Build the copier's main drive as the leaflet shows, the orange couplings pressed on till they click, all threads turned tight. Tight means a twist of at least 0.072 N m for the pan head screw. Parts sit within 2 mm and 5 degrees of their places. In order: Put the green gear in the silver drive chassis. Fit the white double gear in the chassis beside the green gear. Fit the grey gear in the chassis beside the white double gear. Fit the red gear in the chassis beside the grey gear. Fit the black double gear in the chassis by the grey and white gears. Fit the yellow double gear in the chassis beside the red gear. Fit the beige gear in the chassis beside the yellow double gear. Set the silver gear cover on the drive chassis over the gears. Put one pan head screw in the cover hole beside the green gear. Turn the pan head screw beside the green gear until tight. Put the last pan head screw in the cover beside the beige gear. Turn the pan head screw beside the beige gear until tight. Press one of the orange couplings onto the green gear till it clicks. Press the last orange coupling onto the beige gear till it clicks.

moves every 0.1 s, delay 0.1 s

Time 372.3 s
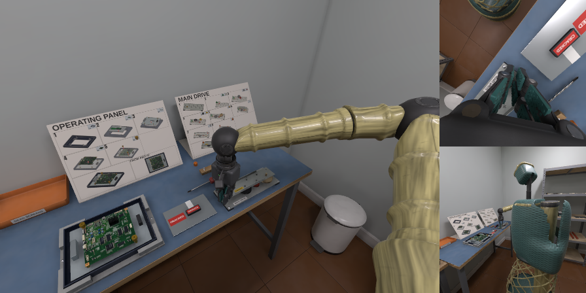C536 R505643367501600499422502563008e623562357 E480535

R496500505500551500500e497500502
R497500506500551500500e496498502
R498500505500544499500e496498502
R499500504501535499500
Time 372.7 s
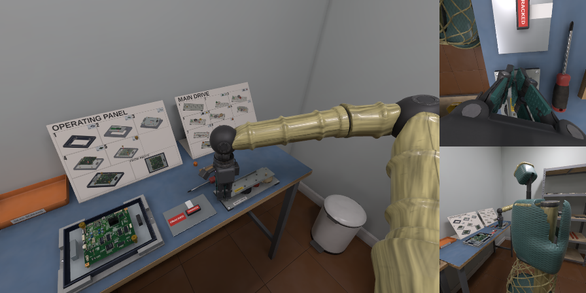C536 R504643369501600499487502599008e621561358 E480535

R500500502501521500500
hold
hold
R499499498500483500510
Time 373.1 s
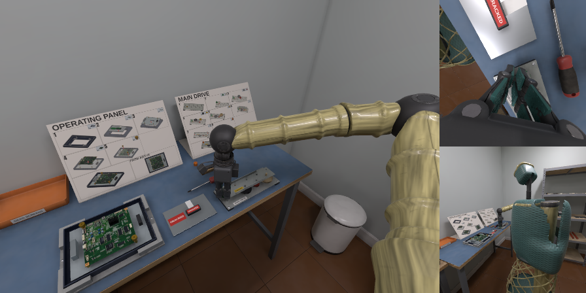C536 R504643370501600499512501599008e621560358 E480535

R500499495500465500505
R501499494500455500500e503504499
R502499494499450500500e503505499
R503500495499449500500e505503498
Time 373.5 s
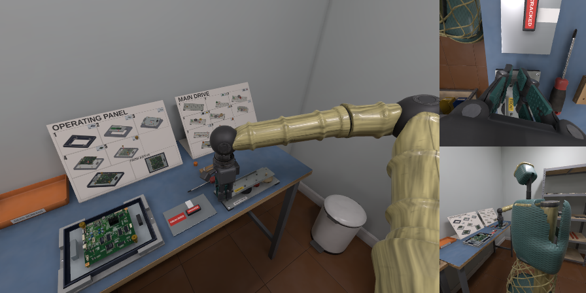C536 R505642368501600499460501591013e621560358 E480535

R504500495500449500500e506502497
R504500496500450500500e507503497
R505500497500450500500e506504497
R506500498500450500500e507504496
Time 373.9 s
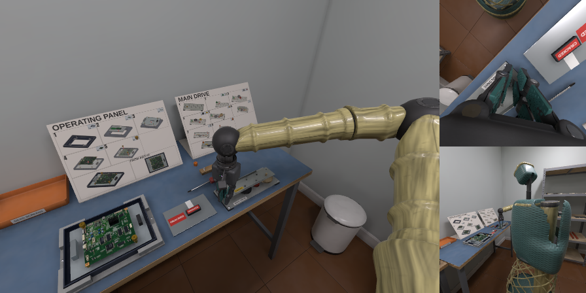C536 R506642366501600499407501537013e623562357 E480535

R506499499500452500500e506503496
R505499500500452500500e507502496
R505500502500452500500e504503497
R505500503500453500500e504503497
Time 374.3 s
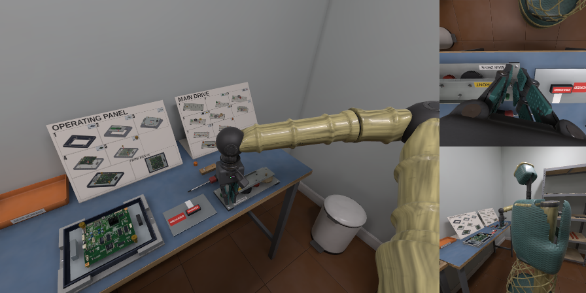C536 R509642366501600499407501464013e626563355 E480535

R504500503499456500500e503502498
R503500503500462500500e503502498
R502500502500473500500
R501500501500487500500
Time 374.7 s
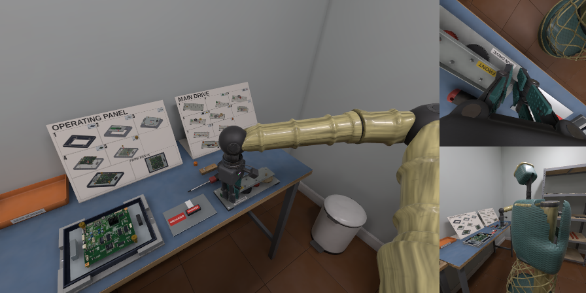C536 R511642368501600499445500416013e628564354 E480535

R499500499500504500487
R497500497500524500500
R496500496500538499500
R495500497500544499500e495499504
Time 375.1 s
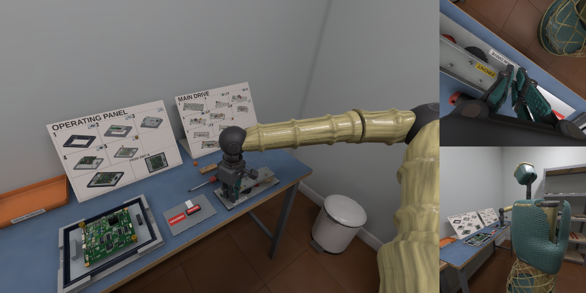C536 R510642367501600499431500428008e628564354 E480535

R495500497500547500500e496502503
R494500498500549500500
R493500499500549500500
R494500501500550500500
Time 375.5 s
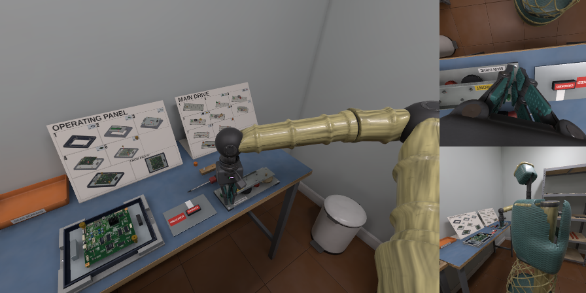C536 R508643366501600499400501491008e626563355 E480535

R494500502500550500500e495499503
R495500503501550500500e495500503
R495500504501550500500e495499503
R496500505500550500500e497498502
